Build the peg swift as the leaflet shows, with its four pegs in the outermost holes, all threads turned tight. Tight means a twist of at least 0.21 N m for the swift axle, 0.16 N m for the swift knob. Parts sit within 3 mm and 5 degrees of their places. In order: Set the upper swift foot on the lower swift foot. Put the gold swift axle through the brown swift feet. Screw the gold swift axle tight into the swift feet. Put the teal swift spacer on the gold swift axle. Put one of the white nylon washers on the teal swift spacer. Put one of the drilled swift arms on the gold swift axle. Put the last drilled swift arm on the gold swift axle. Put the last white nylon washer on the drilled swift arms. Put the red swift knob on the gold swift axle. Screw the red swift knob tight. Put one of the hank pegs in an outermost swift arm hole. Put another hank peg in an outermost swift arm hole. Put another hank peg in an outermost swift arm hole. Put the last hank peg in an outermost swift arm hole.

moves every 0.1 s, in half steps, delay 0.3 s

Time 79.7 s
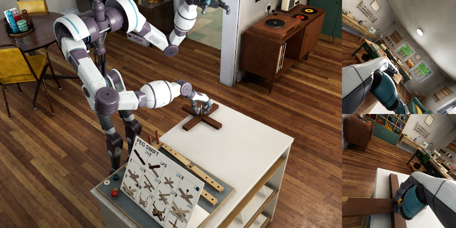C539 R529814645499600502597501523013t521542652i533569654m507581653e407740580 L557687719502512401400502498119t521513652i530370654m506370654e483784800

R507502503497594501500e549546569
R506502501497596501500e556540578
R506502501497592501500
R504502502497576503500
R501502503497554503500e542514555
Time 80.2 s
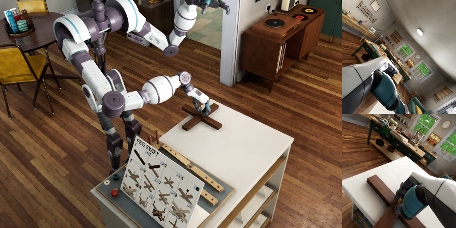C539 R530814645500600503584502445013t520542652i533569654m507581653e412754592 L557687719502512401400502498119t521514652i530370654m506370654e483784800

R499502502497528503500
R499500502497510501500
hold
hold
R500502500t501524491i499494498m501482492
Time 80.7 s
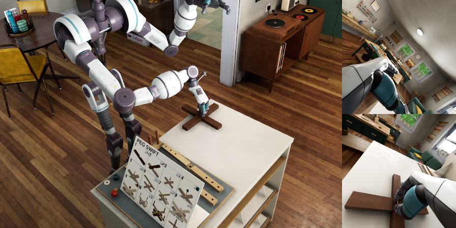C539 R531814645500600502538502408013t520542652i533569654m507581653e423760608 L557687719502512401400502498119t521513652i530370654m506370654e483784800

R500502500500498500500t500508498i500498500m501493498
R500500500t500499500i500501500m499500500
R500498500500496500500m499500500
R500500500500494500500i499501500m499500500
R500500500500490500500t500500499i500501500m500500499
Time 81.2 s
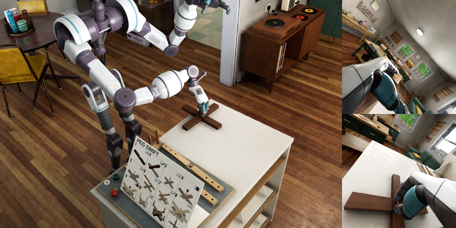C539 R531814645501600501538501408014t520541652i533569654m508582653e423760608 L557687719502512401400502498119t521514652i530370654m506370654e483784800

R497498501500476500500t500498500i500504500m500502500
R497500501502458501500t500492500i500511500m501507500
R496500498502436501500t501488501i500517500m502513501e461474440
R494500498500418500500t501490501i500516501m502511501
R493498497500408500500t501495501i501508501m501504501e446460422
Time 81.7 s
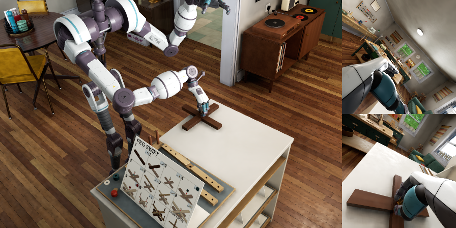C539 R531814645500600501548501412018t520539652i533572654m507584653e421759605 L557687720502512401400502498119t521513652i530370654m506370654e483784800

R491500496502406501500m500499500e448456428
R495498491504408500500m500497500e456450435
R497498492504412500500m500497500e470444448
R498500490503420499500m500497500
R501498492503430499500m500497500e502436470
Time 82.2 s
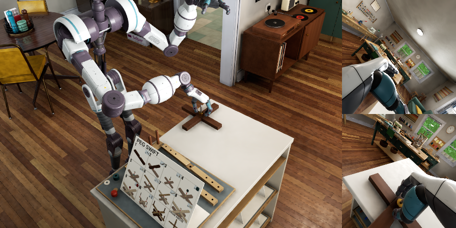C539 R530814645498600499594501467043t521528653i534589655m509595655e410750588 L557687719502512401400502498119t521514652i530370654m506370654e483784800

R502498490504436500500m500497500e513438480
R504496491504440500500m500497500
R505500493502442501500
R506500496502442501500
R505498498502440501500
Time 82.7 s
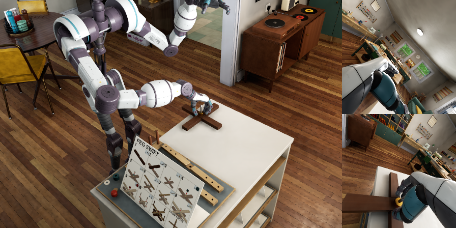C539 R529814643499600499591501542041t521528653i534588655m509590654e409733578 L557687719502512401400502498119t521514652i530370654m506370654e483784800

R503500499502436501500
R504500502501432503500e536542548
R504502502501424503500
R505502504500416504500
R505498504498410504500
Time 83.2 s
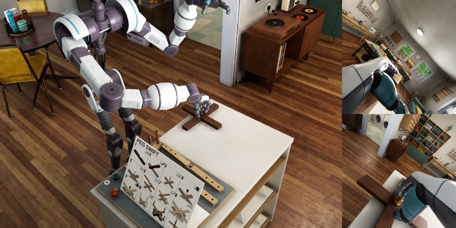C539 R530813642501600499554500584040t521528653i534588655m509588654e416738585 L557687719502512401400502498119t521513652i530370654m506370654e483783800

R504498506498408504500
R502498505498406504500e596468596
R502496505497408503500
R502496505497424503500
R500498504497444503500
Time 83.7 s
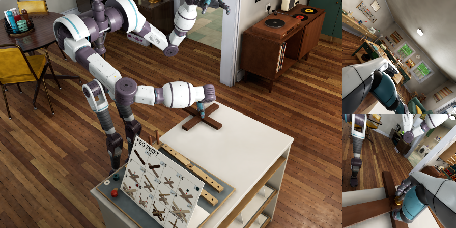C539 R531814643501600501485499599040t521528653i534588655m509588654e432738601 L557687719502512401400502498119t521514652i530370654m506370654e483783800

R499498502497468503500
hold
hold
hold
hold
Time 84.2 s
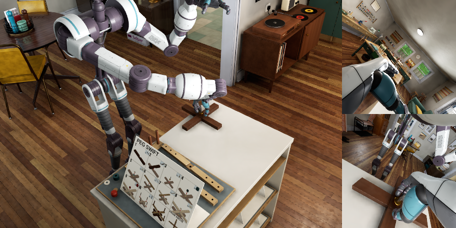C539 R531813644501600501431500573040t521528653i534588655m509588654e447733620 L557687720502512401400502498119t521513652i530370654m506370654e483784800

R499502502
R497506501
R496508500
R498506499
R500506500
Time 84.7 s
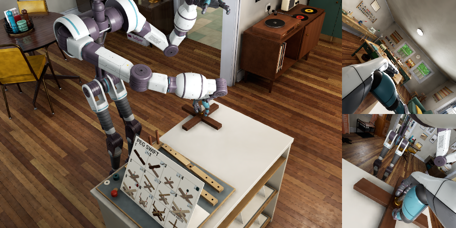C539 R531814644500600500431500573040t521528653i534588655m509588654e447733620 L557687719502512401400502498119t521514652i530370654m506370654e483784800

R500506500
R500506500
R500500500
hold
hold
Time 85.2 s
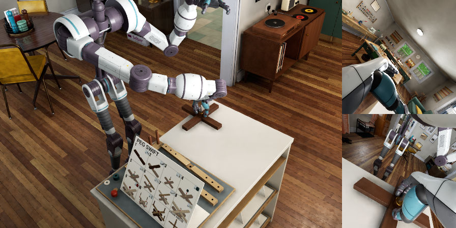C539 R531815644500600500431500573040t521528653i534588655m509588654e447733620 L557687719502512401400502498119t521513652i530370654m506370654e483784800

hold
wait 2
R500498500t500501500i500498500m500499500
R500496500t500505500i500494500m500496500
R502494501t500508500i500491500m500492500
Rt500510500i500489500m500490500
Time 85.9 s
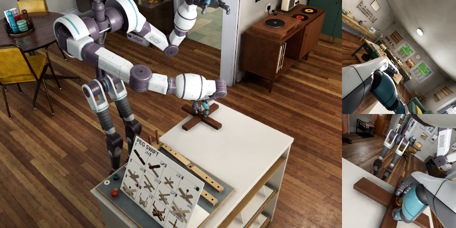C539 R531815644500600500431500573040t521528653i534588655m509588654e447733620 L557687719502512401400502498119t521514652i530370654m506370654e483784800

R500496500t500511500i500494500m500489500
R500498500t500501499i499497499m500500499
Rt501510496i498493497m500498497
R500500500500502500500t503520492i498488495m500494495
R501500498500518500500t502517494i498489496m500494497
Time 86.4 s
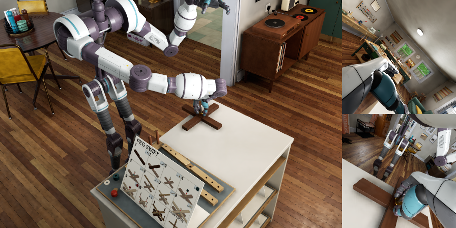C539 R531814644500600500431500573021t521538654i534580656m509577655e447733620 L557687719502512401400502498119t521514652i530370654m506370654e483784800

R501500498500540500500t503519494i498487496m500492498
R497500497501564498500t503521493i498485496m499491497
R497500497501584498500t504525491i498483495m499489496e425528407
R496500494503594499500t504529489i497482494m499488495
R496502494503596497500t505530488e403528406
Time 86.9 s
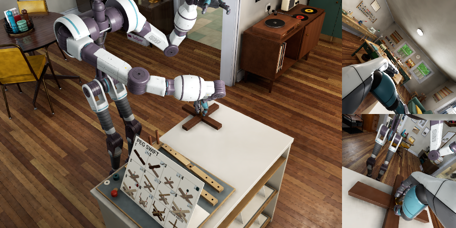C539 R531814644500600499447500585018t521540652i534579654m509577653e444735616 L557687720502512401400502498119t521514652i530370654m506370654e483784800

R496502494502594496500
R493500495502590496500i497482493
R494500498502582496500e425506437
R494500498502572496500
R496500500502568496500
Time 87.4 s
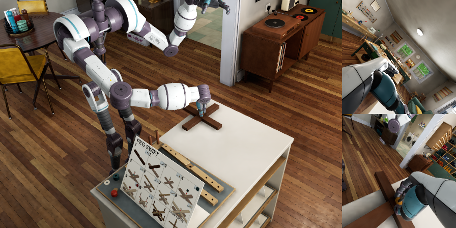C539 R530814643499600499537501593017t520540652i534578655m508576653e419742590 L557687719502512401400502498119t521514652i530370654m506370654e483784800

R496500500502566496500e459504474
R495500502501564498500
R497500503501562498500
R497500503499564497500
R497500503499566497500
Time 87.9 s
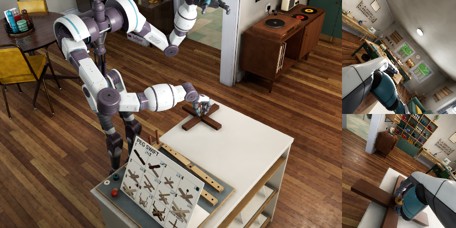C539 R529814642499600500585501552016t520541651i535579654m508576652e407742581 L557687719502512401400502498119t521514652i530370654m506370654e483784800

R496500505498572499500
R498500506498582499500
R498500506498590499500e520556550
R499500506498594499500t506529489i496480493m500488495
R499500506498596499500e547546573
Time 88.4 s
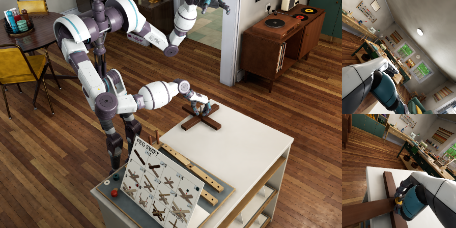C539 R529814643499600501599501490016t520541651i535579654m508576652e404753585 L557687719502512401400502498119t521514652i530370654m506370654e483784800

R501500509498596499500
R501500507496588500500
R501500507495570502500e551522570
R500500504497546501500
R499500502497522501500
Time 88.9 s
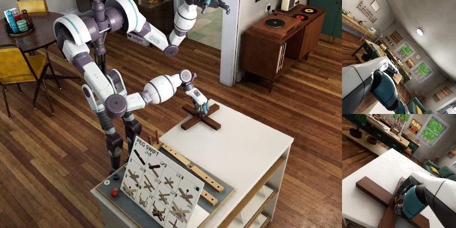C539 R529814644501600502557501418016t521541652i536579654m508575653e414765604 L557687719502512401400502498119t521513652i530370654m506370654e483784800

hold
Rt506524492i495482494m500491496
Rt505518494i495485495m500493497
Rt503511497i497491497m500496498
Rt500502500i500498500m500499500
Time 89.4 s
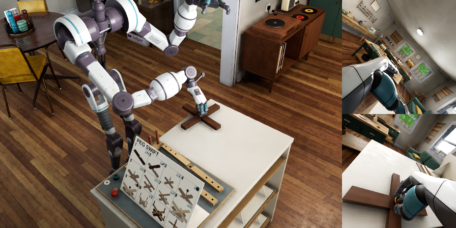C539 R529814644500600500538500408016t521541652i536579654m508575653e419767610 L557687719502512401400502498119t521514652i530370654m506370654e483784800

Rt499500500i501499500m500501500
R500498500500498500500t499500500i501500500m500501500
R500498500500490500500t499500499i500500499m500502500
R500498500500474500500t499500499i500500499
R501498498500452500500t499497499i500503499m500505500e471480451
R500500496500428500500t500490501i499507500m501510501
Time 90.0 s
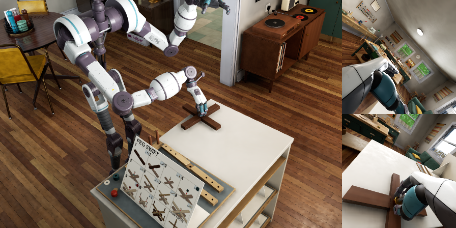C539 R529814644500600500540500408020t522539652i536581655m508576653e419767609 L557687719502512401400502498119t521514652i530370654m506370654e483784800

R500498496502412501500t500488501i498508500m501512501e447462421
R498500495502406501500t500492501i498504500m501507501
R501496492503406499500t500497501m500502501e453452427
R501500494504410500500e464448437
R502500494504414500500
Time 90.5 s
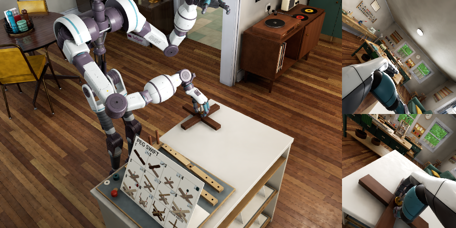C539 R529814644499600499584500446039t521529652i535588654m509588654e409758593 L557687719502512401400502498119t521514652i530370654m506370654e483784800

R504498495504422500500
R504498495504428502500e509434469
R504498495504434502500
R505498493504438502500
R503500497504438502500
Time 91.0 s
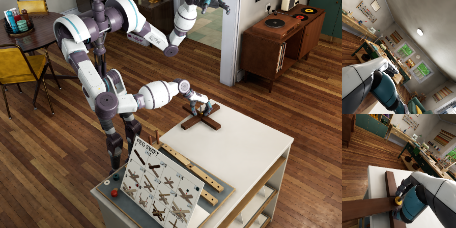C539 R529814643500600498598501522040t521528653i534588654m509588655e405743581 L557687719502512401400502498119t521513652i530370654m506370654e483784800

R505498498502436501500
R504498500502436501500
R502500501501434503500e540508534
R503500503501426503500
R506498502501418503500
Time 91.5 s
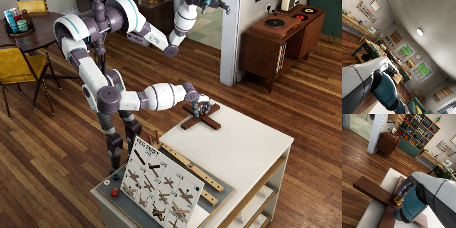C539 R530814642500600499568501573040t521528653i534588654m509588655e412739583 L557687719502512401400502498119t521513652i530370654m506370654e483784800

R505502504500412504500e585490571
R505498504498408504500
R504498506498406504500e597466592
R501498507498406504500e595458602
R502496505497416503500
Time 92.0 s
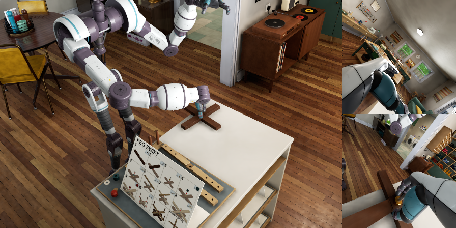C539 R530814643501600500501500600040t521528653i534588654m509588655e430739598 L557687719502512401400502498119t521514652i530370654m506370654e483784800

R500496504497434503500
R498500504497458503500
R500498500497482503500
hold
hold
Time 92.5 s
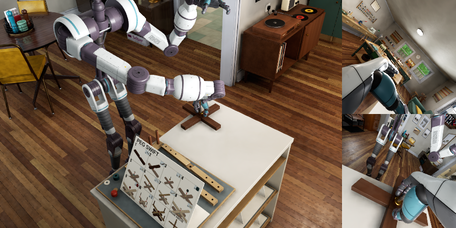C539 R531814644501600502437500578040t521528653i534588654m509588655e445732616 L557687720502512401400502498119t521513652i530370654m506370654e483784800

hold
R499500502t500505500i500498501m500496500
Rt500508500i500494501m500492500
R497502501t500511500i500491500m500490500
R497502501499500502500t500511500i500489500m500489500
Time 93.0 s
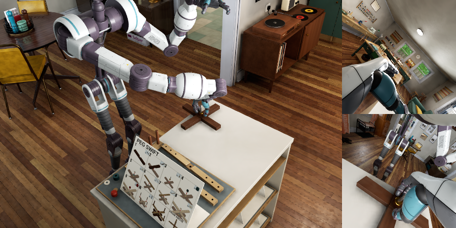C539 R531814644500600500431500573040t521528653i534588654m509588655e447732619 L557687719502512401400502498119t521514652i530370654m506370654e483784800

Rt500504500i500493500m500494500
Rt500500499i499499499m500499499
Rt502513495i498494497m500494496
R500502500500502500500t503526491i498488495m499489494
R500500500500520500500t504534486i498483494m499484492
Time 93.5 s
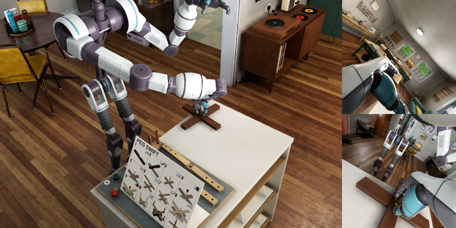C539 R530814644499600500431500573021t521537654i534579656m509577656e447732620 L557687719502512401400502498119t521514652i530370654m506370654e483784800

R501500498499540497500t504533487e470506452
R500500496499564497500i497483494
R498500495501584498500m499485494e427520406
R496502494503594497500
R496502494502596496500e406520401
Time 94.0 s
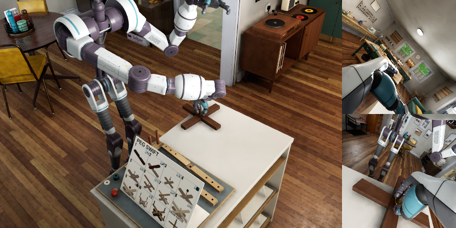C539 R531814644500600499447501585017t522540652i535579654m509576653e442733611 L557687720502512401400502498119t521514652i530370654m506370654e483784800

R496502494502594496500
R495502496502590496500e418502423
R495500496502580496500
R497500497502572496500
R496500498502566496500
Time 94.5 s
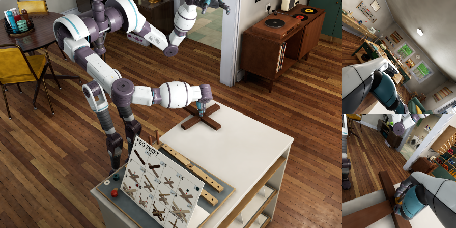C539 R530814643499600499529502596016t521541652i535579654m508575654e420737588 L557687719502512401400502498119t521513652i530370654m506370654e483784800

R496500498501562498500
R496500500499558497500e476492481
R496500500499558497500
R496500500499560497500
R497500503498562499500
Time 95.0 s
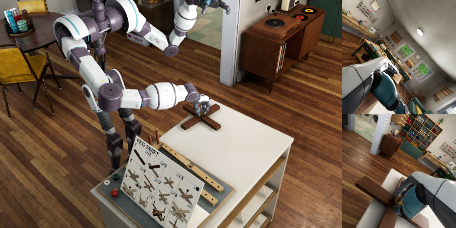C539 R529814643499600500581501559016t521541652i535579654m508575654e410733579 L557687719502512401400502498119t521514652i530370654m506370654e483784800

R497500503498564499500
R498500504499574497500
R498500504499584497500e511556535
R498500506498590499500
R499500506498592499500e542548559
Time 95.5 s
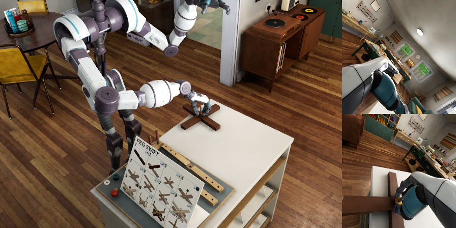C539 R529814643499600500600501506016t521541652i535579654m508575654e407743581 L557687719502512401400502498119t521513652i530370654m506370654e483784800

R499500506496594498500
R499500506496596500500e558540582
R499500506497582501500
R499500506497562501500t503531488i496481494
R498500504497536501500
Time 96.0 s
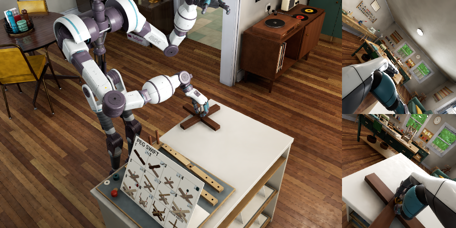C539 R528814644500600501570500429016t521541652i535579654m508575654e416756597 L557687719502512401400502498119t521513652i530370654m506370654e483784800

R499500502497514501500
R500500500497504501500
hold
Rt503528489i497483494m500488494
Rt501513496i499492498m500494498
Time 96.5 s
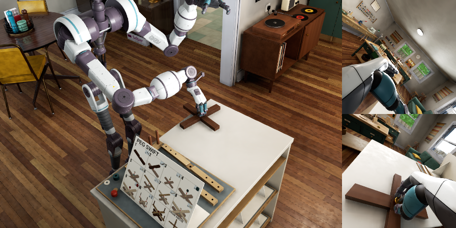C539 R528814644500600500538500408016t521541652i534579655m508575654e422759606 L557687719502512401400502498119t521513652i530370654m506370654e483784800

R500500500500498500500t500499500i500500501m500500501
Ri500501500m500501500
R500498500500496500500
R500498500499484502500t500500499i499501499m500501499e493488480
R501498498499466502500t500499500i499501500m500502500
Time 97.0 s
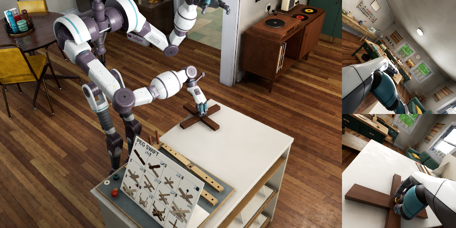C539 R528814644500600500539500408019t521539652i535580655m507576655e422759606 L557687719502512401400502498119t521513652i530370654m506370654e483784800

R500498496500442500500t500494500i499505500m500507500
R500498496502420501500t500489501i500509500m501512500e451464427
R498500495502410501500t500488501i500506500
R501500494504406502500t500494501i500502500m501505501e448452428
R500502496504406502500m501500500
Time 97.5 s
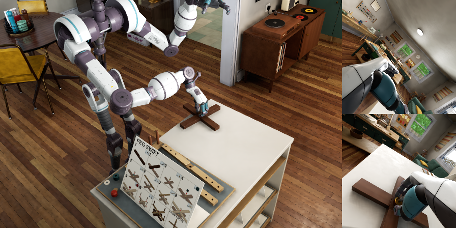C539 R529814644499600498566499425027t521536652i534584655m507581654e416754595 L557687720502512401400502498119t521513652i530370654m506370654e483784800

R502496494504408500500t500501500e468444447
R502500496504416500500i500499500
R504498495504428500500e502432470
R503500497506434502500
R506496496504438502500
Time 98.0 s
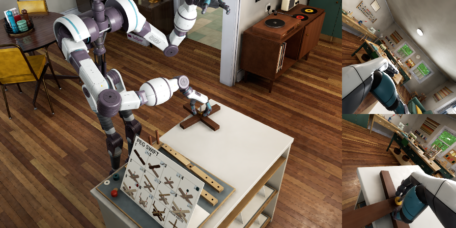C539 R528814643499600497600501501040t521527653i534588655m509588654e407740580 L557687719502512401400502498119t521513652i530370654m506370654e483784800

R503498497504442502500
R503500499504444502500
R504498500502442501500
R504500502502438501500
R504500502501436503500e526550540
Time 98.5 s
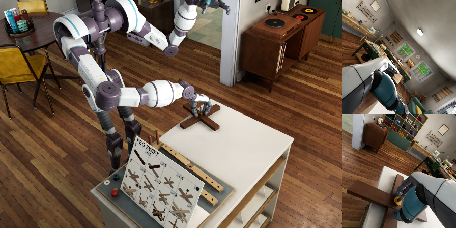C539 R529814643499600498583502556040t521528653i534588655m509588654e412730579 L557687719502512401400502498119t521513652i530370654m506370654e483784800

R503500503501430503500e538554553
R502502505500420504500
R505498504500412504500
R504500506500408504500
R502502505498406504500e594474591
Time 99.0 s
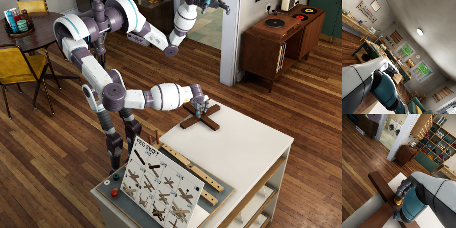C539 R530814643500600499542501591040t521528653i534588655m509588654e417739586 L557687719502512401400502498119t521514652i530370654m506370654e483784800

R502498505498406504500
R502496505498414506500
R499498506496432505500
R498498504497456503500
R497500501497480503500
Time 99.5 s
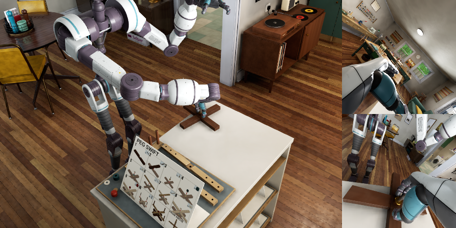C539 R531814643501600501453500588040t521528653i534588655m509588654e442734613 L557687719502512401400502498119t521514652i530370654m506370654e483784800

hold
R500500500
hold
Rt500503500i500496500m500498500
Rt500507500i500492500m500494500
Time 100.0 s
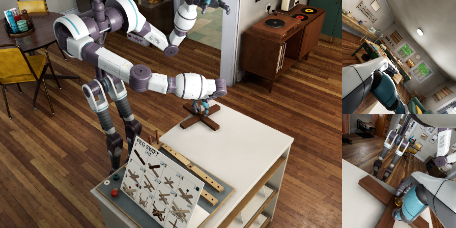C539 R530814644500600500431500572040t521528653i534588655m509588654e447733620 L557687719502512401400502498119t521513652i530370654m506370654e483784800

Rt500510500i500490500m500491500
R498500499501500498500t500511500i500494500m500489500
Rt500501499i499498499m500501500
Rt501508497i499494497m500499498
Rt503520493i498488496m499494496
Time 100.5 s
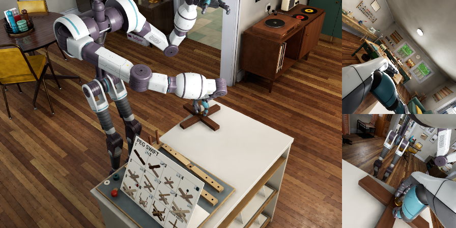C539 R530814644499600499431500572028t521534653i534582655m509582654e447733620 L557687719502512401400502498119t521514652i530370654m506370654e483784800

Rt502518494i499489497m499493497
R500500500500508500500t502513497m500495499
R500500500500526500500t502516496i498487497m500495499e484502471
R499500497500550500500t502519494i497485496m500494498
R499502497501574498500t503522492m500493497
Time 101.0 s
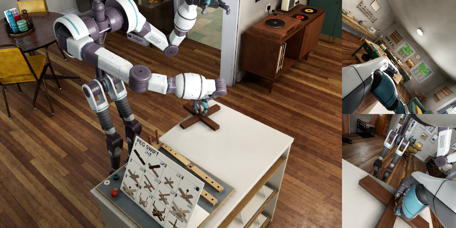C539 R530814644500600500431500572018t521540652i534580654m508578652e446733619 L557687719502512401400502498119t521514652i530370654m506370654e483784800

R500502496502590496500t504525490i497483494m500491496e419526406
R498502495502594496500t504528489i497482494m500490496
R498502495502594496500t504529488i497481493m499489495e408520410
R497504497503594497500
R496502498503588497500e421504431
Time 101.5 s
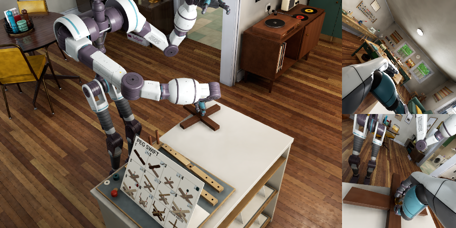C539 R530814644499600498485502599017t521540652i534579655m509577653e430737599 L557687719502512401400502498119t521513652i530370654m506370654e483784800

R498502499502576494500
R498502499500568496500
R497502501502564496500
R497502501502562496500e465502476
R497502501501562498500
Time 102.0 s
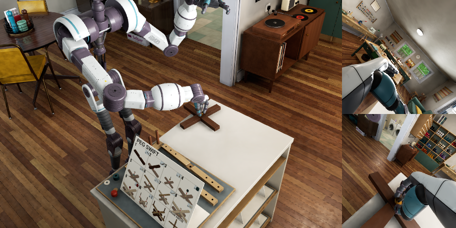C539 R530814643499600499560501580016t520541652i535579654m508576652e413737583 L557687719502512401400502498119t521513652i530370654m506370654e483784800

R497502501501562498500
R497502503499564497500
R497502503498566499500
R497502503498572499500t506528489i496480493m500490496
R497502503498584499500
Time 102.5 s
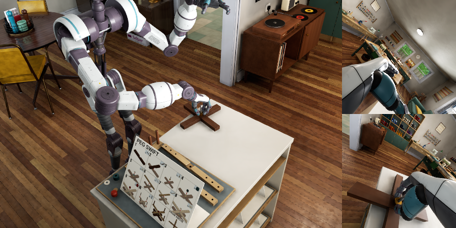C539 R529814643500600500594500534016t520541651i535579654m508576652e406740579 L557687719502512401400502498119t521514652i530370654m506370654e483784800

R498502506498592499500e524558552
R499502506498594499500
R499502506496594498500e552546572
R499502506496596500500
R499502506497586501500e557534581
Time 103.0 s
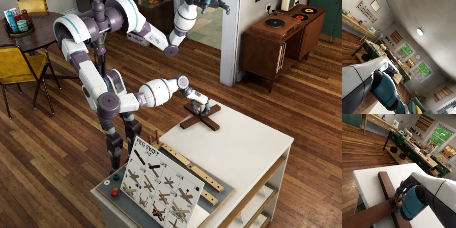C539 R528814643500600501592501461016t521541651i535579655m508576652e409755590 L557687719502512401400502498119t521514652i530370654m506370654e483784800

R499500506497566501500
R498500504497542503500
hold
R499500502497504501500
hold
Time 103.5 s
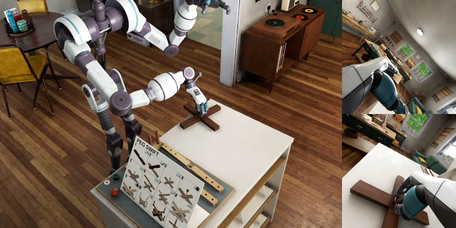C539 R529814644501600501542500409016t521541651i535580655m508575652e420763607 L557687719502512401400502498119t521513652i530370654m506370654e483784800

Ri496479492
Rt502514496i498489497m500495498
Rt499500500i500499500m500499500
R500500500500498500500t500499500i500501500m500501500
R500500500500496500500
R500498500500486500500t500500499i500501500m500501500
